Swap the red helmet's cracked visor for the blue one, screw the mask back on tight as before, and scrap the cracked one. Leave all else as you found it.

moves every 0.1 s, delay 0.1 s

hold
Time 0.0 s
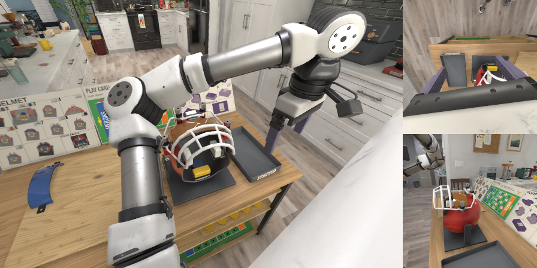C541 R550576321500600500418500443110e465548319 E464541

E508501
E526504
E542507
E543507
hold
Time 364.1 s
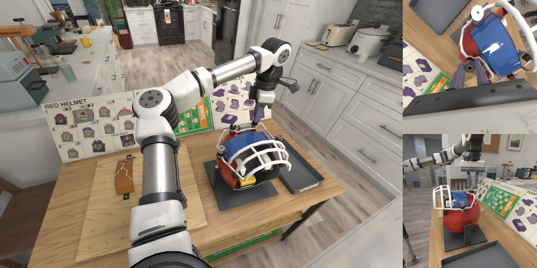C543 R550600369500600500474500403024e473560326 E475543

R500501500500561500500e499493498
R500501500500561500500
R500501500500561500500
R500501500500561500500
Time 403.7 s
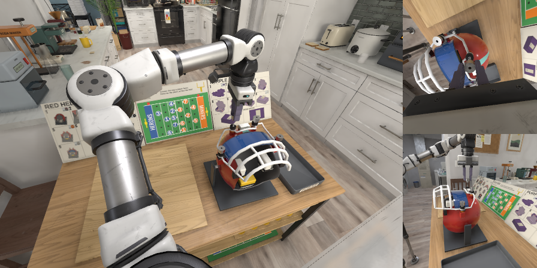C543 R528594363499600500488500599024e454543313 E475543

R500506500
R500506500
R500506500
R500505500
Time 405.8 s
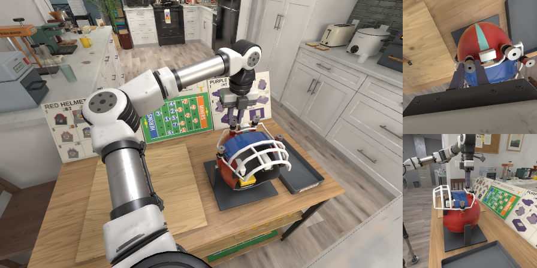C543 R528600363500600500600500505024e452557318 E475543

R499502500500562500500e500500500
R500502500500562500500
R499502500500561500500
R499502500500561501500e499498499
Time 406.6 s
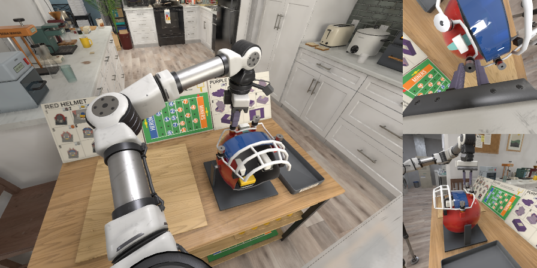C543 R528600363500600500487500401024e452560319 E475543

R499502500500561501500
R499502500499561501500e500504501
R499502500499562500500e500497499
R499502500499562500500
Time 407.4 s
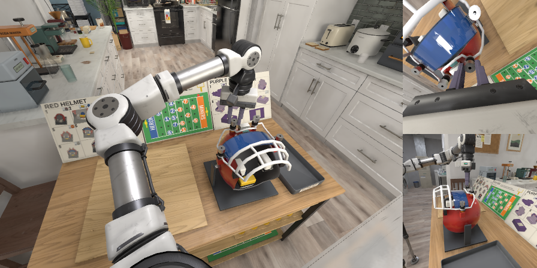C543 R528600363500600500405500530024e452559318 E475543

R499502500500538501500
hold
hold
hold
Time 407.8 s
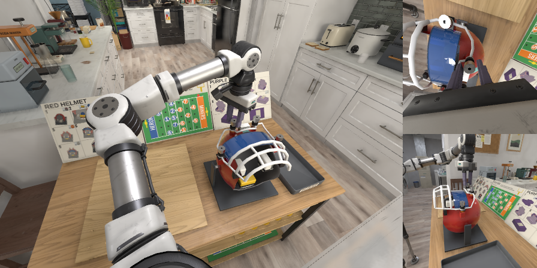C543 R528600363500600500434500575032e452560318 E475543

hold
hold
R501500500500476500500
R501499500500451500500
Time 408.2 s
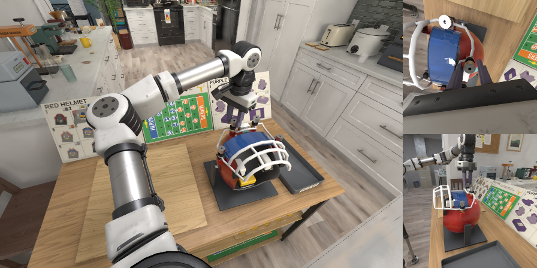C543 R528600363500600500432500574032e452560319 E475543

R501499500500439500500
R500500500500439499500
R500500500500438499500
R500500500500438500500
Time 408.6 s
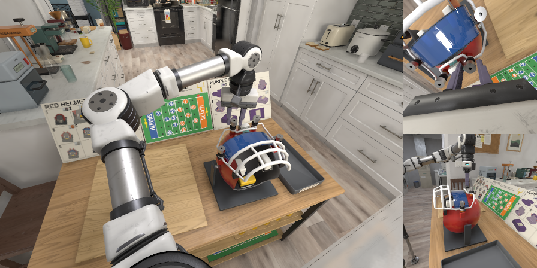C543 R528600363500600500400500497032e452555317 E475543

R500500500500438500500
R500500500501439500500e501482493
R499500500500439500500e500493497
R500499500500438500500e500498499
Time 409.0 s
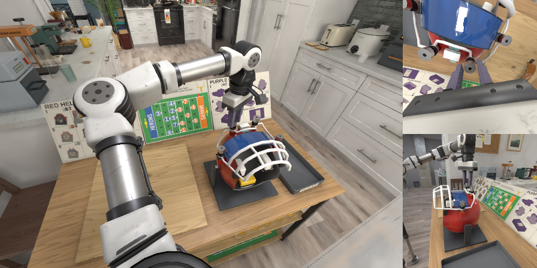C543 R528600363500600500439500421032e452549315 E475543

R501500500500438499500
R500500500500439500500e500500500
R500500500500439500500
R500500500500438500500e499506502
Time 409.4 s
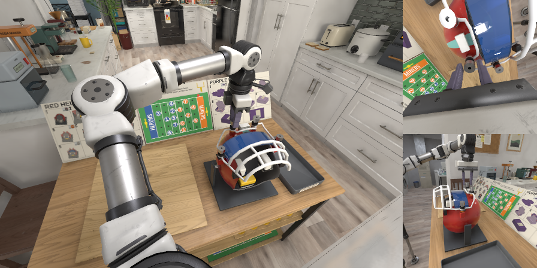C543 R528600363500600500522500402032e452548315 E475543

R500500500501438500500
R500500500501438500500e500499500
R500500500500438500500e500502501
R501500500500439500500
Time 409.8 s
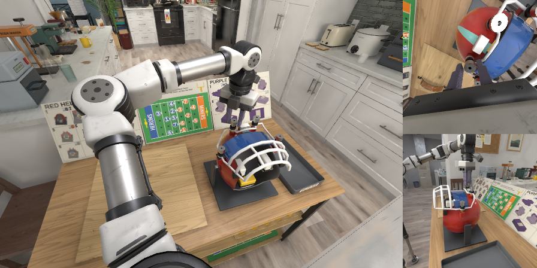C543 R528600363500600500590500456032e452548315 E475543

R500501500500439500500e500503501
R500499500500438500500
R500500500500438500500e499502500
R499500500500438500500e500502501
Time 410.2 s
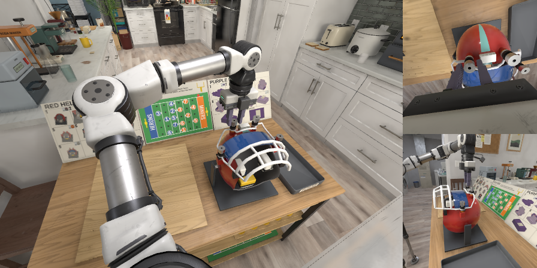C543 R528600363500600500591500541032e452548315 E475543

R500501500501439500500
R500500500500439500468e500500500
R500499500500438500500e500502501
R500500500500442500500
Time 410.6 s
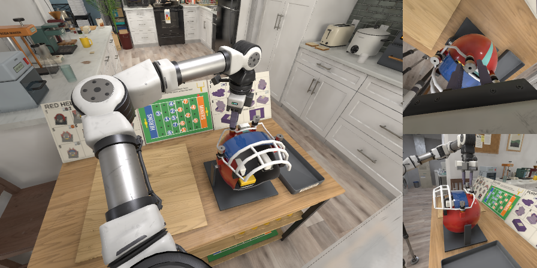C543 R528600363500600500527500596032e452548315 E475543

R500500500500463500500
R501500500500485500500
R500500500
hold
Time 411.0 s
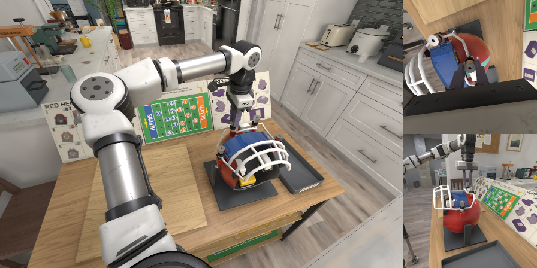C543 R528600363500600500482500598023e453547314 E475543

hold
hold
R500500500500525500500
R500500500500550500500
R500500500500561500500
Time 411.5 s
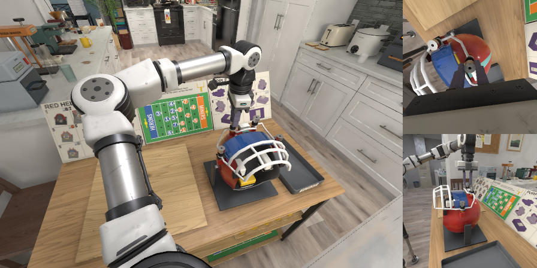C543 R528600363500600500505500600023e453547315 E475543

R500500500500561500500
R500500500500561500500e499517506
R500500500500562500500
R500500500500562500500
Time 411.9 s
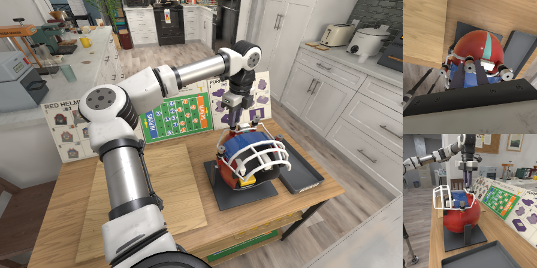C543 R528600363500600500580500560023e452554317 E475543

R500501500500562500500
R500501500499561500500
R500501500500562501500e500501500
R500501500500562500500
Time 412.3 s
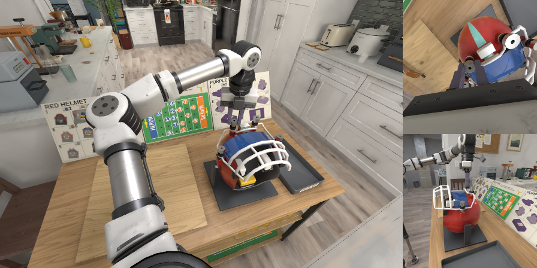C543 R528600363500600500597500477023e452559318 E475543

R500501500500562500500
R500501500500561500500e501501501
R500501500500561500500e499494498
R500501499500562500500
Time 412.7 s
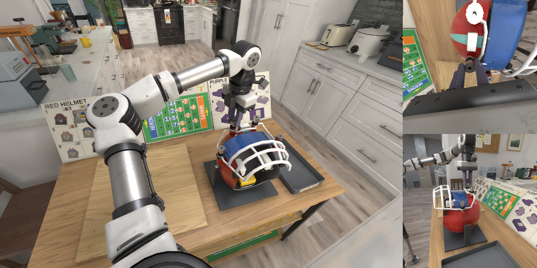C543 R528600363500600500544500410023e452559318 E475543

R500501500500562501500e501502501
R500501500500562501500e501496499
R500501499499562500500
R500501499499562500500
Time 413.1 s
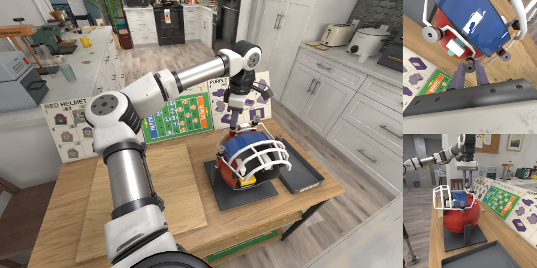C543 R528600363500600501458500409023e452558318 E475543

R500501499499562500500e499498499
R500501499500562500500
R500501499500561501500
R500501499500562501500e501502501
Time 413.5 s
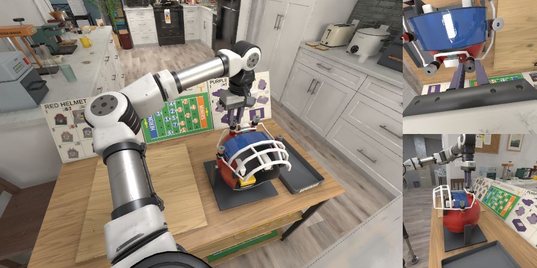C543 R528600363500600501403501475023e452558318 E475543

R500501499499562500510e501495499
R500501499499562501508
R500501499500558501500
R500501499500537500500
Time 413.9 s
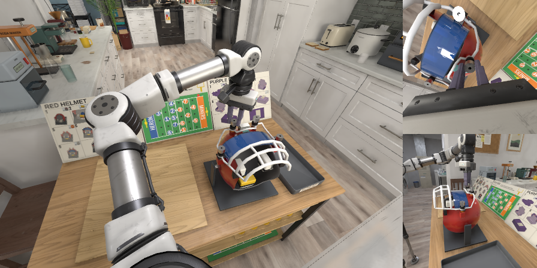C543 R528600363500600500419500559023e452558318 E475543

R500501500500515500500
hold
hold
hold
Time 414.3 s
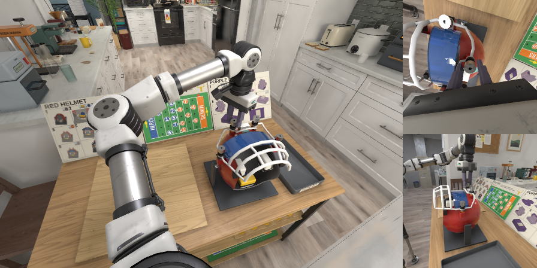C543 R528600363500600500435500576031e452560319 E475543

hold
R500499500500475500500
R500499500500451500500
R500499500500439500500
R500500500500438500500
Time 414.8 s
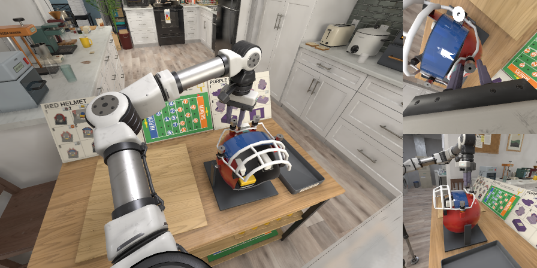C543 R528600363500600500409500540031e452559318 E475543

R500500500500438500500
R500500500500438500500
R500499500501438500500
R500500500501439500500e500482493
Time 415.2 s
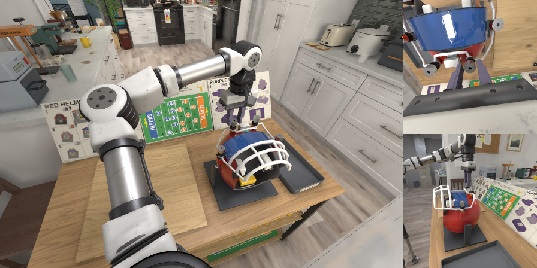C543 R528600363499600500411499454031e452553317 E475543

R500500500500439499500
R500500500500438499500e499497498
R500500500500438500500
R500500500500439500500e499505502
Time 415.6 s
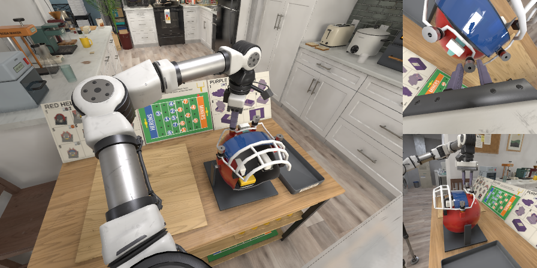C543 R528600363500600500479500402031e452548315 E475543

R500499500501439500500e499502501
R500500499501438500500e499501500
R500500500500438500500e500501500
R500500500500438499500
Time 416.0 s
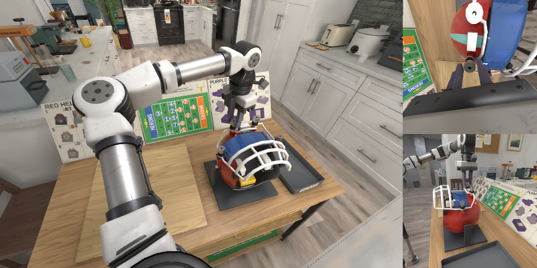C543 R528600363500600500562500422031e452549315 E475543

R500500500500439500500e500500500
R500500500500439500500e500500500
R501500500500438500500e500502501
R500500500500438500500e500502501
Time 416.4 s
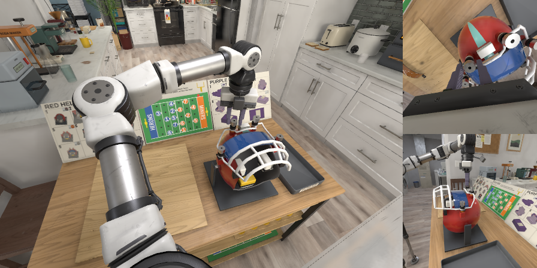C543 R528600363500600500600500498031e452549315 E475543

R500500500500439500500
R500501500500439500500e500501500
R500500500501438500500e500500500
R500500500500438500469
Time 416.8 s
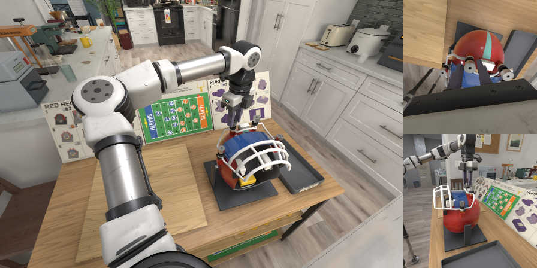C543 R528600363500600500565500576031e452548315 E475543

R500499500500438500500e502488496
R500499500500442500500e501499500
R500500500500463500500
R500501500500485500500
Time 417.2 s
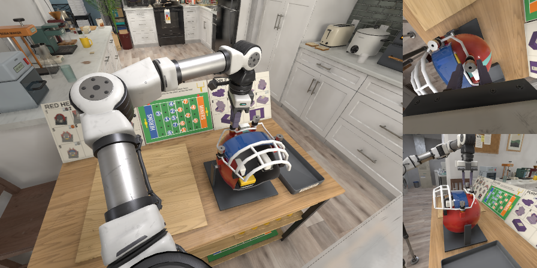C543 R528600363500600500488500599025e453546314 E475543

hold
hold
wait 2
R500501500500525500500
R500501500500550500500
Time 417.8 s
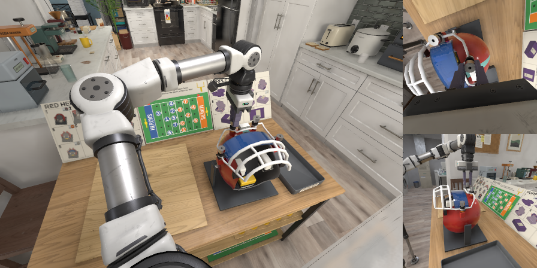C543 R528600363500600500482500598022e453547314 E475543

R500501500500562500500e498519507
R500501499500562500500
R500501499500562500500
R500501499500563501500
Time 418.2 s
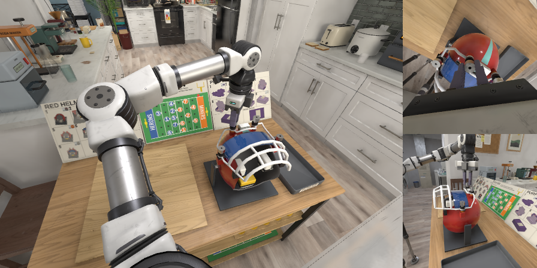C543 R528600363500600500555500583022e452553316 E475543

R500501500500563501500
R500501500500562500500
R500501500499562500500
R500501499499562500500e500501500
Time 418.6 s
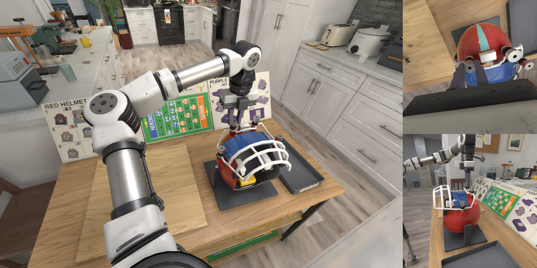C543 R528600363500600500600500510022e452558318 E475543

R500501499499562500500
R500501499500562500500
R500501500500562501500e499498499
R500501500500562501500
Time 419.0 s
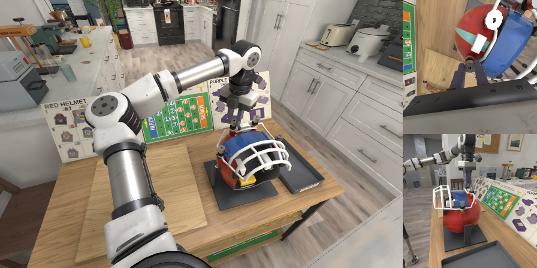C543 R528600363500600500571500429022e452559318 E475543

R500501499500562501500
R500501499500562501500e500500500
R500501499500562500500e501494499
R500501499500562501500
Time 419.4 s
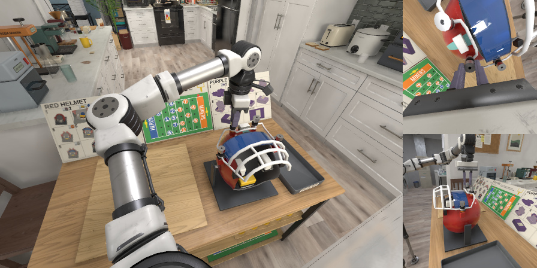C543 R528600363500600500490500401022e452559318 E475543

R500501499500562501500
R500501499500562500500e499498499
R500501499499562500500
R500502499499561501500
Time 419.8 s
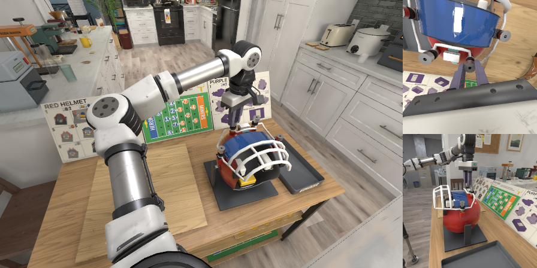C543 R528600363500600501416501445022e452559318 E475543

R500501499499562501500e501499500
R500501499499562501510e500494498
R500502499499562501509
R500502499499557501500
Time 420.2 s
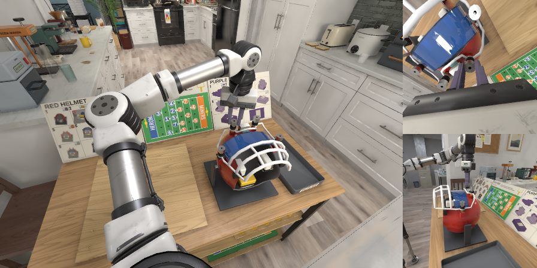C543 R528600363500600500405500530022e452558318 E475543

R500502499500537501500
R500500500500515500500
hold
hold
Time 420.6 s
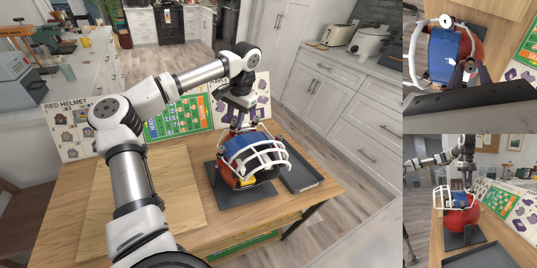C543 R528601363500600500434500576031e452561319 E475543

hold
hold
R499500500500475500500
R499500500500451500500
R500500500500439500500
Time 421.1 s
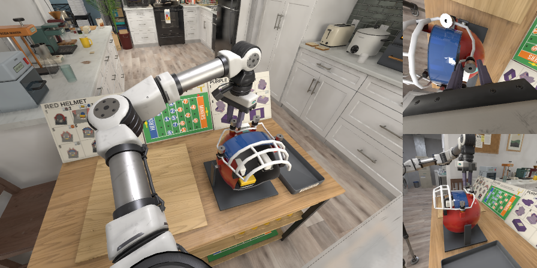C543 R528601363500600500426500567031e452560319 E475543

R500500500500439500500
R500500500500438500500
R500500500500438500500
R500499500500438500500
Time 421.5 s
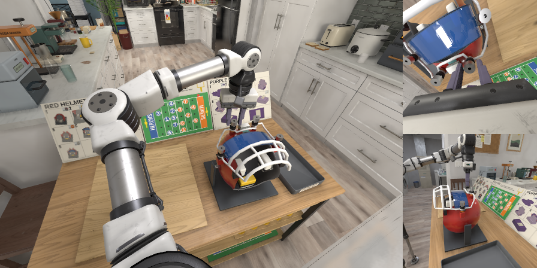C543 R528601363500600500401500486031e452555317 E475543

R500499500500439500500
R500500500501439500500
R500500500501438500500e500494498
R500500500500438500500
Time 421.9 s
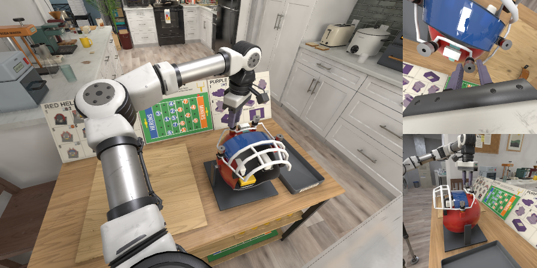C543 R528601363500600500448500415031e452549315 E475543

R500500500500439499500e500497499
R500500500500439500500e499502500
R500500500501438500500
R501500500500438500500e500501500
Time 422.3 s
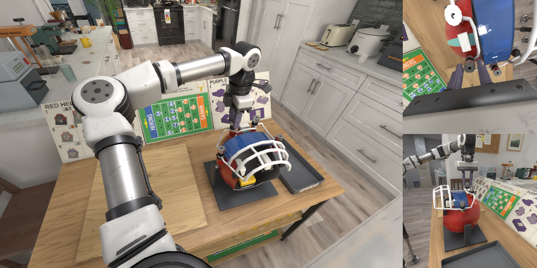C543 R528601363500600500533500405031e452549315 E475543

R500500500500438500500e499501500
R500500500500439499500e499503501
R500500500501439500500e499502500
R500500500501438500500
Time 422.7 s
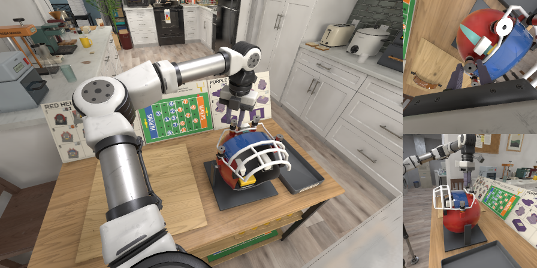C543 R528601363500600500594500466031e452549315 E475543

R500500500500438500500e501501501
R500499500500438500500e501500501
R500501500500439500500e500504502
R500500500500438500500e500501500
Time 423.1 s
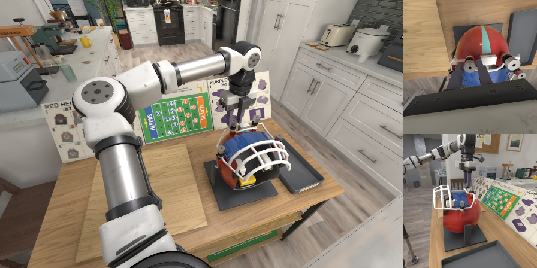C543 R528601363500600500586500551031e452549315 E475543

R500500500500438500469
R500500500500438500500
R500500500500443500500
R500500500500463500500
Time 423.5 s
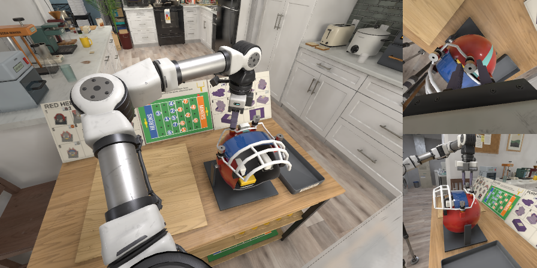C543 R528600363500600500515500599031e453546314 E475543

hold
hold
R500500500500500500500
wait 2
R500499500500524500500e497510504
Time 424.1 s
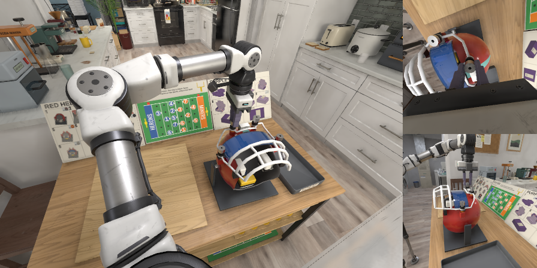C543 R528601363500600500482500598023e453543313 E475543

R500499499500549500500
R500499499500561500500
R500500499500561500500
R500500499500561500500
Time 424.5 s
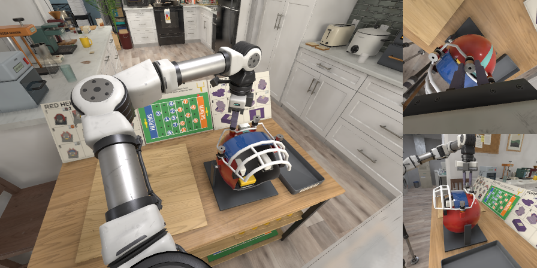C543 R528601363500600500537500593023e452548315 E475543

R500500499500562500500
R500500499499562500500
R500500499499562500500
R500500499500561500500e500516505
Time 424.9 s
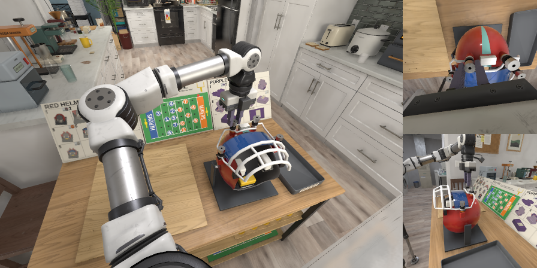C543 R528601363500600500595500531023e452554317 E475543

R500500499500561500500
R500500499500562500500e501505502
R500500499499562500500e500497499
R500500499499562501500
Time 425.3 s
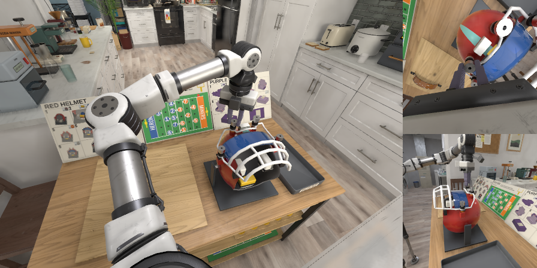C543 R528601363500600500584500446023e452559318 E475543

R500500499500561501500
R500500499500561500500e499498499
R500500499499562500500
R500500499499562500500
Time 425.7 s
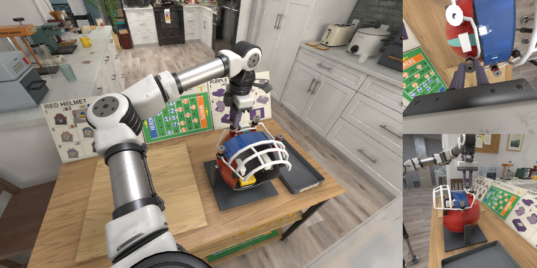C543 R528601363500600500513500401023e452559318 E475543

R500500499499562500500e500500500
R500500499500561500500e499494498
R500500499500561500500
R500500499499562500500
